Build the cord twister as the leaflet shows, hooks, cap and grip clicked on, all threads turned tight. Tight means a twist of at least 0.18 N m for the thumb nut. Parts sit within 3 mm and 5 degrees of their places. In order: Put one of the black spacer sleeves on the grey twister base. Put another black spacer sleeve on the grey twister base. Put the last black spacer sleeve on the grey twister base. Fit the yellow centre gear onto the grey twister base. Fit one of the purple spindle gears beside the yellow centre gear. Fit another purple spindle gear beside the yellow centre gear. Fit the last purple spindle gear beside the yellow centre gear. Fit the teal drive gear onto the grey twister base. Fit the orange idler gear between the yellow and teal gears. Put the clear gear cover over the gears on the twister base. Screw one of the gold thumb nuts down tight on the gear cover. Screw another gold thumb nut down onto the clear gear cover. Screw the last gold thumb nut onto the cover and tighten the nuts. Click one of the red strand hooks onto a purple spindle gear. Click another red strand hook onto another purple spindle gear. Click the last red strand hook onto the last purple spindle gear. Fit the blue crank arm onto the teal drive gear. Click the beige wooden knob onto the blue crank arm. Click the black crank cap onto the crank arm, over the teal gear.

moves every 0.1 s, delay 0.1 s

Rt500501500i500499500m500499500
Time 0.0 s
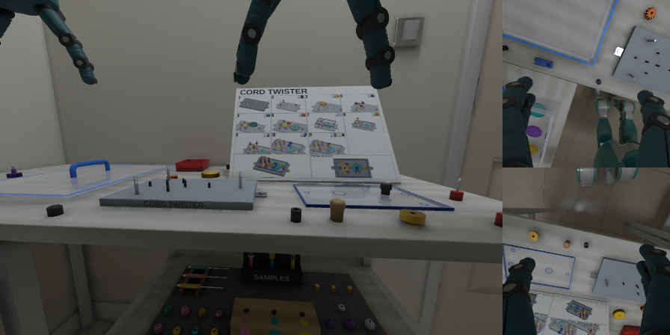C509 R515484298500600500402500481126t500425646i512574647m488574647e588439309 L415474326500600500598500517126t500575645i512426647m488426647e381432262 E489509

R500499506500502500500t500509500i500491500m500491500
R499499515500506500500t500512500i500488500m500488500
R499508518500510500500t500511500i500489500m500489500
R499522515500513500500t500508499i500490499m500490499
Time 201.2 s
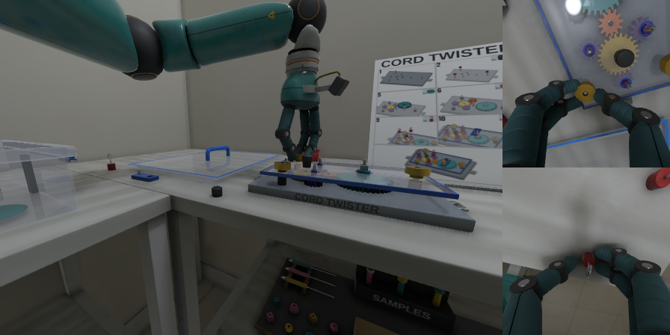C512 R618520246500600500599500483022t500480645i512519647m488519647e624452172 L523512342501600503422503438013t500517644i512484646m488488645e449466340 E528512

L501499498500512500500
L501499498500520500500
L501499498499515500500i500527487m500517492
L502499497499507500500
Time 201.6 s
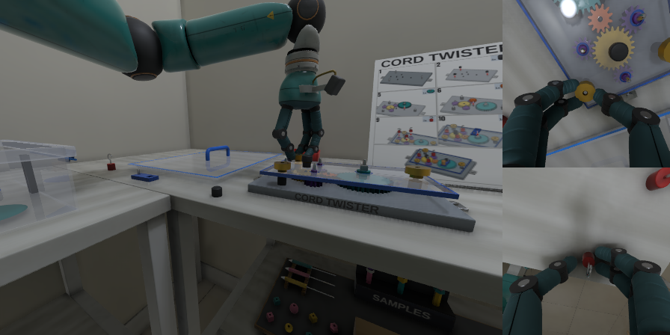C512 R618520246500600500599500483022t500480645i512519647m488519647e624452172 L523511342502600502411503454013t500516644i512483647m488489645e448467340 E528512

hold
hold
L501499497500512500500
L501499498500522499500
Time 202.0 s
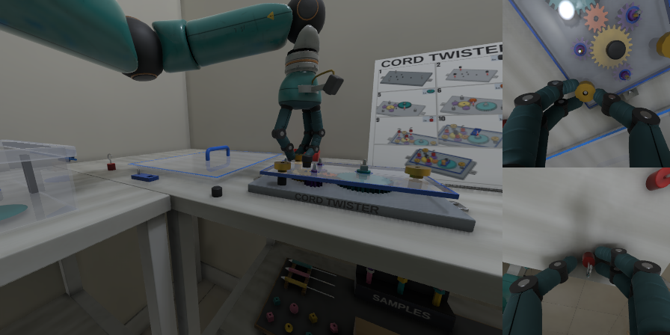C512 R618520246500600500599500483022t500480645i512519647m488519647e624452172 L523511342502600502410502457013t500516644i512483647m488489645e448467340 E528512

L501499498499517500500
hold
hold
L501499498500500500500t500479490i500521491m500512495
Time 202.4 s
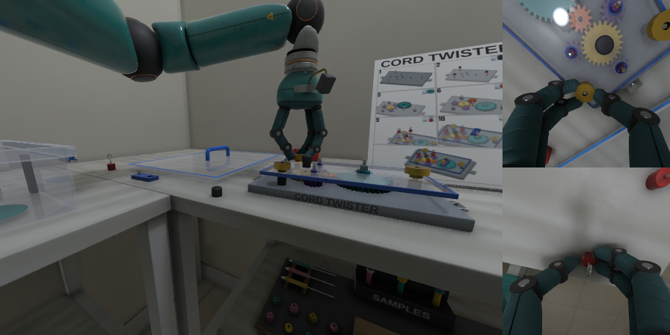C512 R618520246500600500599500483022t500480645i512519647m488519647e624452172 L523511342502600501403502474013t500516644i512484647m488489645e448467340 E528512

L501500499500498500500t500493497i500508497m500504498
L501500499500496500500t500501500i500499500m500499500
L501500499500491500500t500502500i500498500m500498500
L501500499500472500500t500503500i500497500m500497500
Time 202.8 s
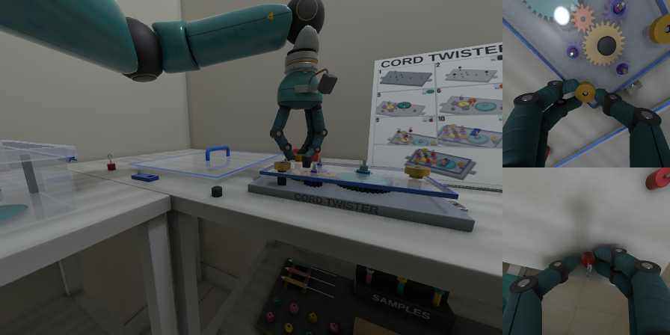C512 R618520246500600500599500483022t500480645i512519647m488519647e624452172 L523511342502600501405502470016t500518645i512482647m488487645e448467340 E528512

L501500499500452500500t500503500i500496500m500496500
L501500499501443500500
L501500499501445501500
L500500500500465500500
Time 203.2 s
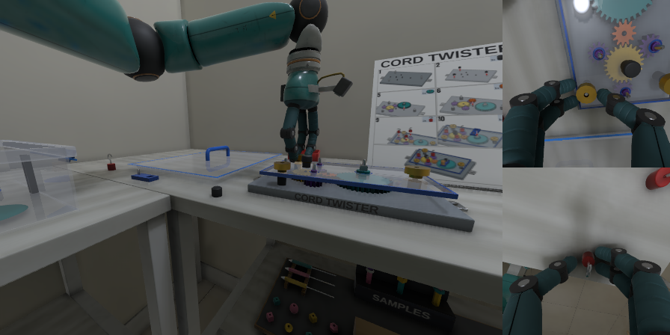C512 R618520246500600500599500483022t500480645i512519647m488519647e624452172 L523511341501600503445503417024t500522645i512479647m488483646e449467340 E528512

L500500501500487500500t500499500i500499500m500498500
Lt500501500m500496500
L500500500500500500500m500496501
Lt500497501i500505500m500503501
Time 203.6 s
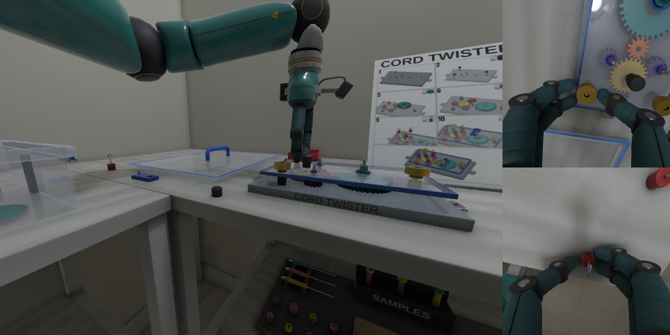C512 R618520246500600500599500483022t500480645i512519647m488519647e624452172 L524511341500600503464503407026t500522645i512478647m488481646e450467340 E528512

L500500499i500506500m500503501
L500501499500501500500m500504501
Lt500501500i500506500m500505500
L501501500i500506500m500506500
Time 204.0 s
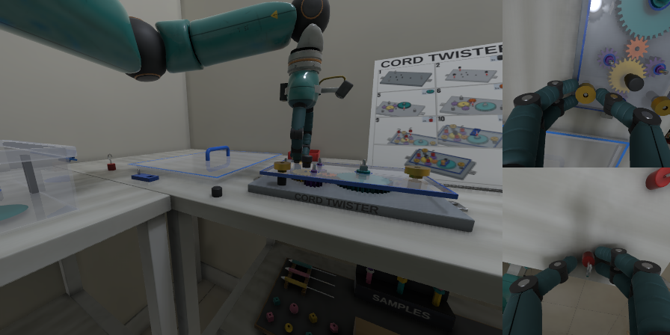C512 R618520246500600500599500483022t500480645i512519647m488519647e624452172 L524511341500600503463503407020t500520646i512483647m488483647e450467340 E528512

Li500501500m500506500
L500501499t500490497i500506497m500506497
Lt500473488i500518491m500518491
L500501499500504500500t500461476i500530484m500529483
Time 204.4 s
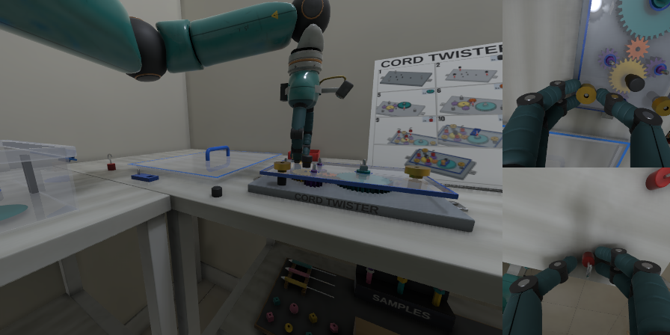C512 R618520246500600500599500483022t500480645i512519647m488519647e624452172 L524512341500600503463503407016t500519645i512486647m488486647e450467340 E528512

L500500500500521500500t500460473i500532482m500533481e498498500
L500500500500536500500i500532482m500533481
L500499500500528500500
L501499500
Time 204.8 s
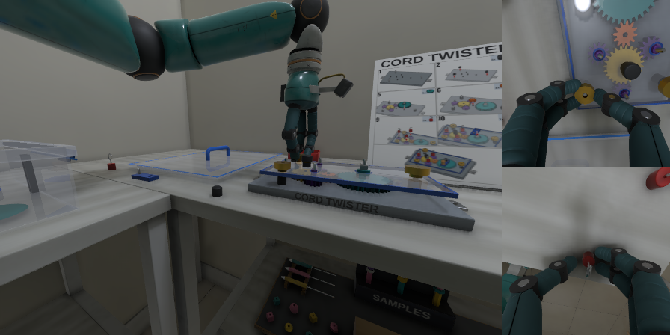C512 R618520246500600500599500483022t500480645i512519647m488519647e624452172 L523512341501600503433503425012t500516644i512486646m488488646e449467340 E528512

Li500533481m500531482
hold
Rt500503501i500496500m500495500 Lt500469482i500526487m500524487
Rt500504501i500495500 Lt500489496i500509497m500509497
Rt500504500i500495500m500494500 L501498500t500501500i500499500m500499500
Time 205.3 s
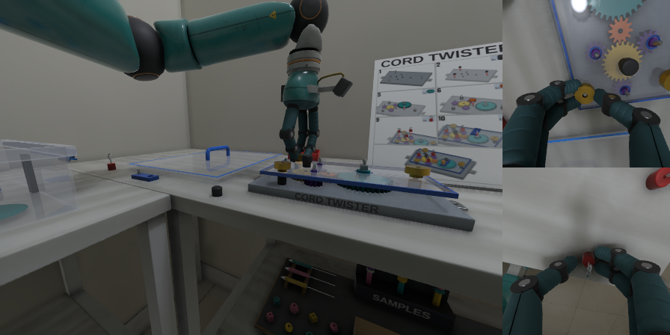C512 R618520246500600500599500483019t500481645i512518647m488517647e624452172 L523512341501600503433503426013t500516644i512485646m488488646e449467340 E528512

Rt500506500i500495500m500494500 Lt500502500i500498500m500498500
Rt500506500i500495500m500494500 L501497499t500502500i500498500m500497500
Rt500505500i500495500m500494500 L502492499t500503500i500497500m500496500
R500499500t500500499i500494500m500499500 L500487500t500505500i500494500m500492500
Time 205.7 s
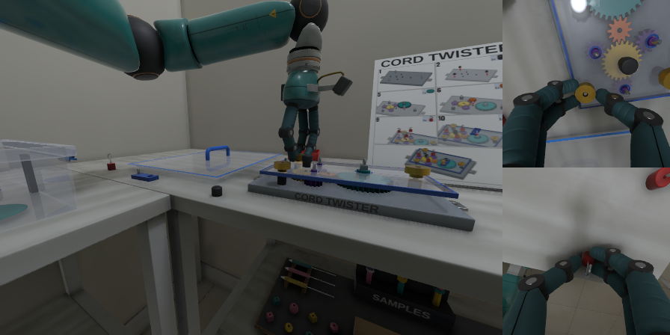C512 R618520246500600500599500483008t500487646i512512647m488511647e624452172 L523511341501600503432503427020t500520645i512482647m488484647e449466340 E528512

R499495501t500504498i500497498m500497498 L491483505500497500500t500506500i500495500m500492499
R497488502t500508496i500496497m500495497 L479482511500493500500t500502501m500495500
R491479506500498500500t500510496i500496497m500494497 L464487517499489499500
R483473512500496500500t500507498i500497499m500496499 L453494520499486499500
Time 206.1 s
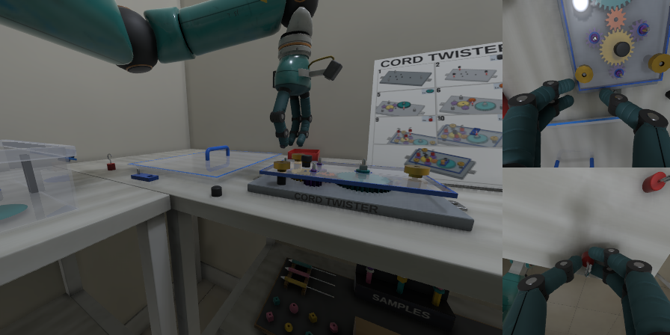C512 R617516247500600500599500483006t500488645i512511646m488510646e624451173 L518504344501600503437503423031t500525645i512478647m488477646e446463340 E528512

R472470521500494500500i500496499 L447499517499485500500
R463471528500493500500m500495498 L446500513500485500500e449492487
R456479532499492500500i500495498 L445500510500484500500e449489482
R452488535500491500500 L444500508499484501500
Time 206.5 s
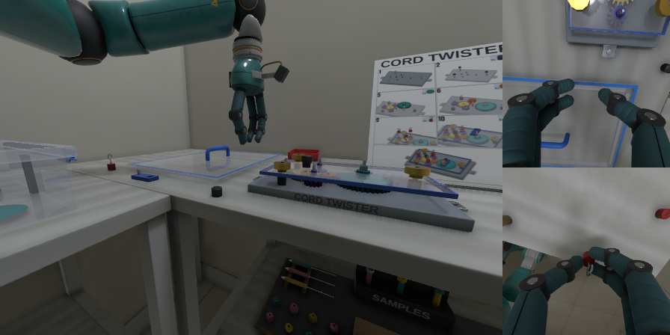C512 R601504258500600500600500494006t500488645i512512647m488510647e627444188 L492503352501600503458503409030t500524646i512477647m488477647e420460334 E528512

R450496537500492501500t500506497e497477559 L444501507499485501500
R450499537500492501500i500495498e492478561 L445500506500485500500
R450500536500492500500t500507497i500494498m500494498e486479562 L444499506500485500500
R450500536501492500500e482483560 L444499506499485500500
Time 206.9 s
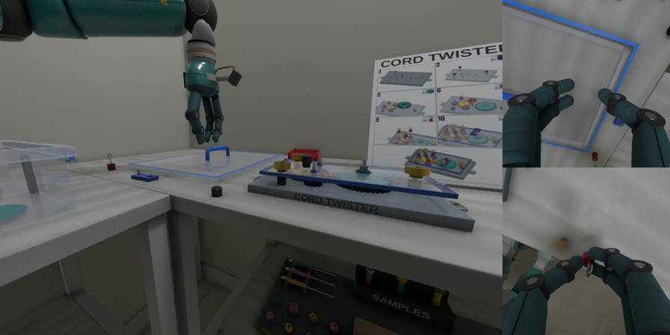C512 R583503272500600499600500505005t500488645i512511646m488510647e626437208 L471503354501600502477502403030t500524646i512477647m488477647e405456326 E528512

R450500537501491501500t500508497e477487559 L444500506499484500500
R449500537500491501500e472490558 L444500506500484500500
R449500536500492501500m500493497e468492555 L444500505500485500500
R450500536501492501500e465496551 L444500505499485500500
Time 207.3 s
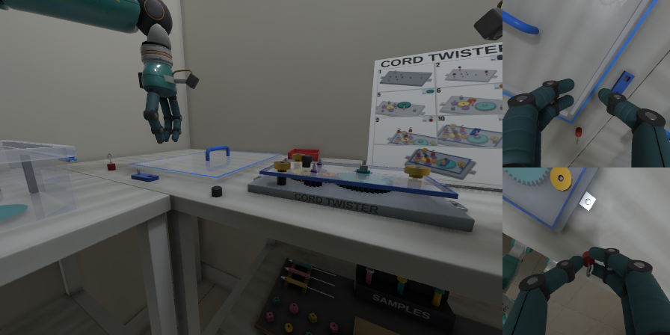C512 R559503290500600499598500519005t500489645i512511646m488510647e612430240 L444503357500600501503501400030t500524646i512477647m488477647e388447307 E528512

R451500536501492500500e462497547 L444501506499485500500
R450500536501491500500 L446503506500485501500
R450501535501491500500 L452505505500484501500
R453503533500492500500 L461508503499485500500
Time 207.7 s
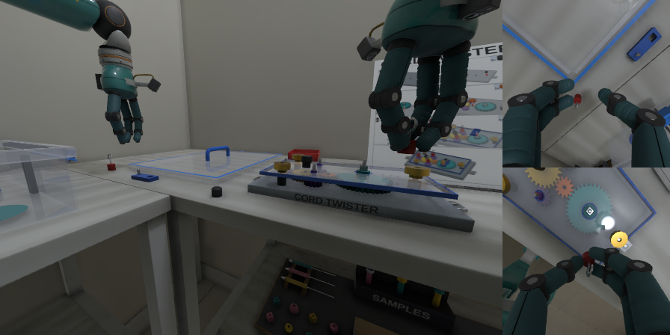C512 R540503303500600500595500530005t500488645i512511646m488510646e600429255 L424504360500600501522501403030t500524646i512477647m488477647e383443298 E528512

R461504529500492500500 L473509502500488500500
R469506523501492501500e470507520 L484509501500491501500
R479508516501493501500 L493506501500495501500
R487507510501495500500
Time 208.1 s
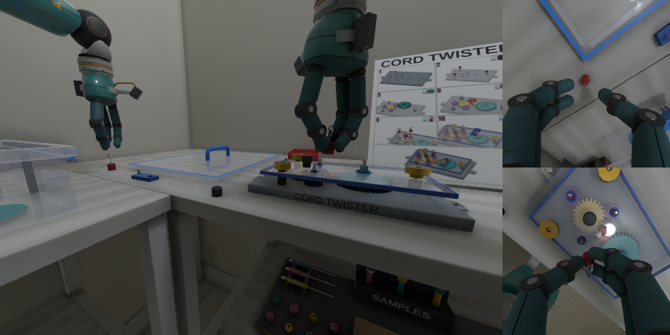C512 R524505315500600499591500542005t500488645i512511646m488510646e581433270 L414508361500600500538500408030t500524646i512477647m488477647e382440294 E528512

R494504505 L500500500
R498502501 L500500500500500500500
hold
hold
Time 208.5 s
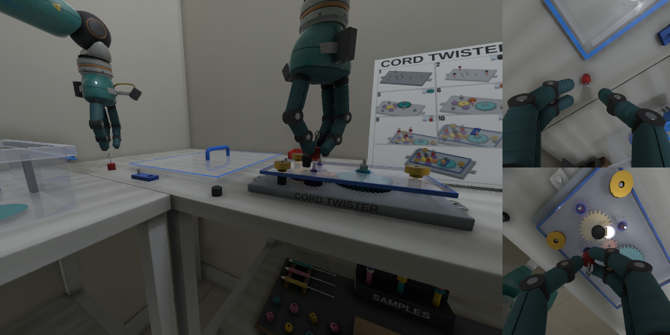C512 R522506317500600500590500544005t500488645i512511646m488510646e580434271 L414508361500600500539500408030t500524646i512477647m488477647e382440294 E528512

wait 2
R500501500500500498500
R500503499500500496500
R499505499
R499506500
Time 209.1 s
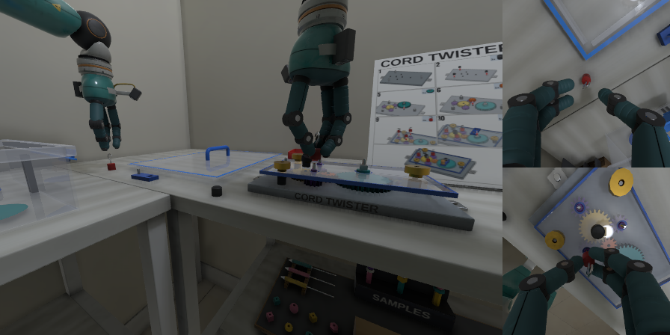C512 R522507317503600500590497544005t500488645i512511646m488510646e578434272 L414508361500600500539500408030t500524646i512477647m488477647e382440294 E528512

R500507500
R500506500
R500505500
R500503500
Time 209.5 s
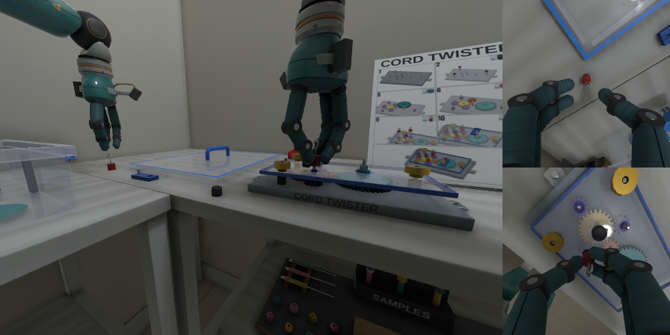C512 R522510317504600500590497544005t500488645i512511646m488510646e578435272 L414508361500600500539500408030t500524646i512477647m488477647e382440294 E528512

hold
R500501500
hold
hold
Rt500506498i500495498m500495498
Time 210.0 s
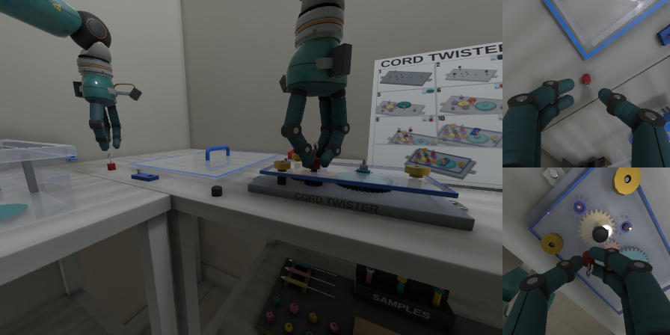C512 R522510317504600500590497544005t500489645i512511646m488510646e578436273 L414508361500600500539500408030t500524646i512477647m488477647e382440294 E528512

Rt500502499i500498499m500498499
Rt500499500i500501500m500501500
R500501500t500498500i500502500m500502500
Rt500497500i500504500m500503500
Rt500496500i500504500m500504500
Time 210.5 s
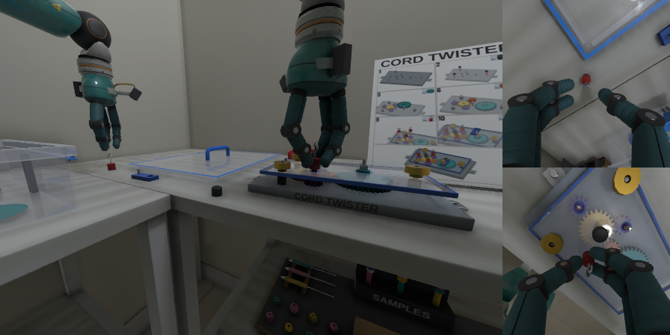C512 R522510317504600500590497544009t500486645i512513647m488511647e578436273 L414508361500600500539500408030t500524646i512477647m488477647e382440294 E528512

hold
Rm500503500
hold
R500499500
Rm500501500
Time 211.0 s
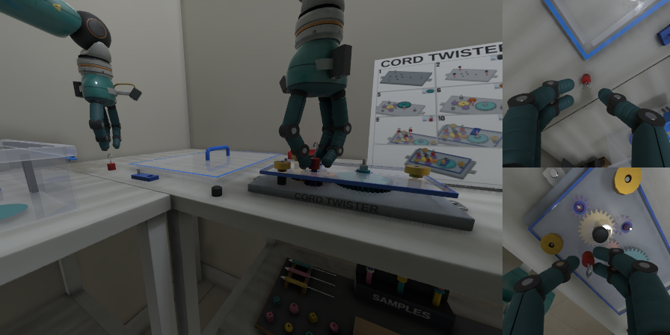C512 R522511317504600500590497544016t500483646i512516647m488516647e578436273 L414508361500600500539500408030t500524646i512477647m488477647e382440294 E528512

R500498500
R500498500
R501496500
R501493499
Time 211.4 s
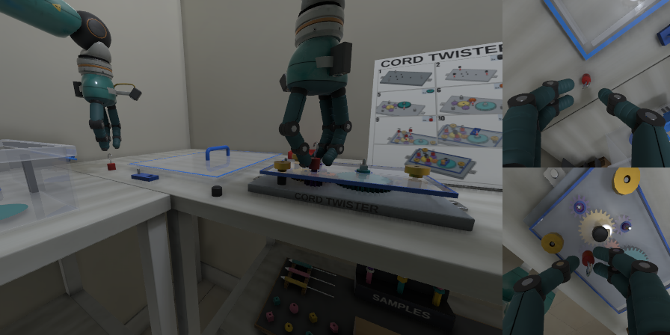C512 R522510316504600500590497544017t500483646i512516647m488516647e578436273 L414508361500600500539500408030t500524646i512477647m488477647e382440294 E528512

R502493498
R503496497
R503498498
R501499499
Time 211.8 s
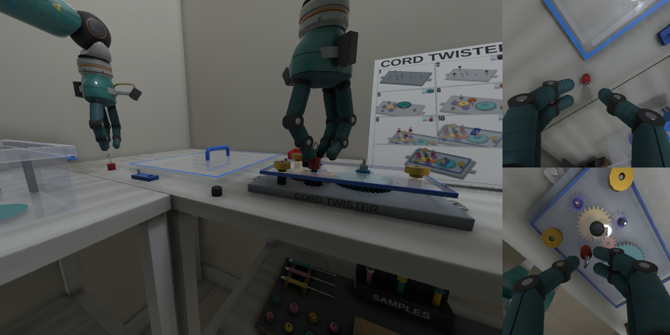C512 R523508316504600500590497544017t500483646i512516647m488516647e579434272 L414508361500600500539500408030t500524646i512477647m488477647e382440294 E528512

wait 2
Rt500504500i500496500m500496500
Rt500505500i500495500m500495500
Rt500505500i500495500m500495500
Rt500504499i500497499m500497499
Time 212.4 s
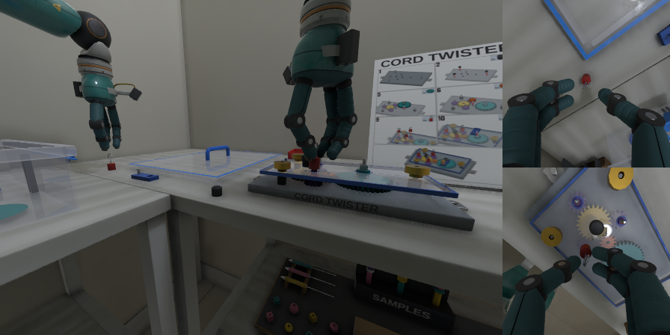C512 R523507315504600500590497544011t500486646i512514647m488514647e580434271 L414508361500600500539500408030t500524646i512477647m488477647e382440294 E528512

Rt500515493i500488495m500488495
Rt500505498i500496498m500496498
Rt500511494i500490496m500490496
Rt500511494i500489495m500492496
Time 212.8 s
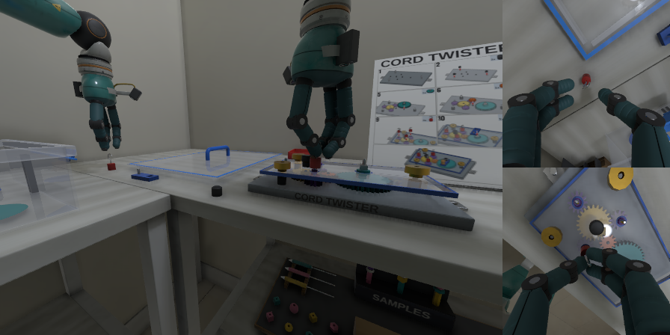C512 R523507315504600500590497544000t500494643i512508645m488506644e580434271 L414508361500600500539500408030t500524646i512477647m488477647e382440294 E528512

Rt500511495i500490496m500492497
R500501500t500509496m500495498
R500502500t500507497
R500505500t500506498i500492497m500496499
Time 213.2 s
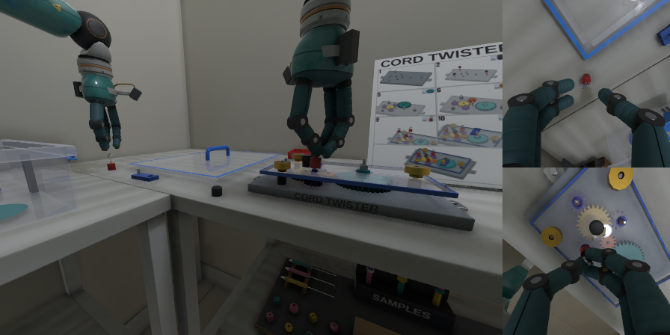C512 R523508316504600500590497544000t500496642i512507645m488503643e580434271 L414508361500600500539500408030t500524646i512477647m488477647e382440294 E528512

R500507500t500504499i500494498m500498500
R501510500t500502499i500495499m500499500
R501513500t500501500i500497499m500499500
R501516500t500500501i500498500m500501500
